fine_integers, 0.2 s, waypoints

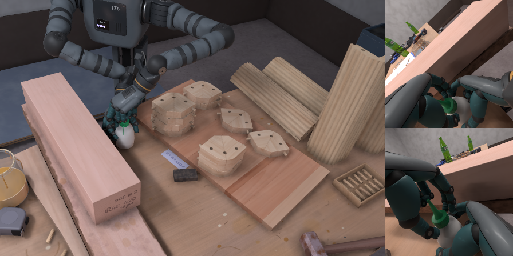R 455 178 54, 58 63 -52, 73 -68 0, 61, tips 15 9 124, 24 84 125, 6 85 125, -10 40 67, -21 39 59. L 449 171 104, 0 0 -100, -65 76 0, 38, tips 15 -20 124, 24 -73 125, 6 -74 125, -10 -40 66, -21 -39 59. Camera 1313 502 921, -74 -9 -67, -21 97 10
45541,17785,5446,-22334,-9715,-12602,6128,1485,853,12409,2387,8443,12511,637,8519,12479,-999,4001,6654,-2103,3936,5936,44915,17078,10442,10898,-29445,-3,3848,1492,-1993,12433,2367,-7325,12529,627,-7358,12515,-983,-3993,6574,-2110,-3906,5914

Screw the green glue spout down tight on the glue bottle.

45730,17537,5487,-22340,-9708,-12606,6119,1519,917,12386,2385,8464,12511,635,8489,12477,-1002,4005,6623,-2118,3954,5928,45339,17185,10289,12167,-28930,8,3094,1492,-2393,12433,2367,-6825,12529,627,-6858,12515,-987,-3999,6572,-2096,-3970,5845
